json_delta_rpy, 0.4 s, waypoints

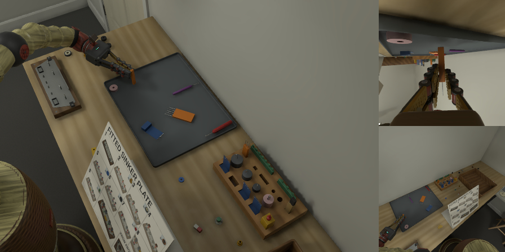R 553 504 79, 72 -66 -23, 68 74 0, 13. Base. Camera 565 -600 1196, 12 57 -81, 98 -22 -1

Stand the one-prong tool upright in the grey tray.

{"arm": {"position": {"x": 1.9, "y": -1.1, "z": -13.3}, "rotation": {"roll": -0.1, "pitch": 0.1, "yaw": 0.3}, "grip": 0.22}, "base": {"forward": 0.1, "left": -0.1, "turn_left": 0.0}}
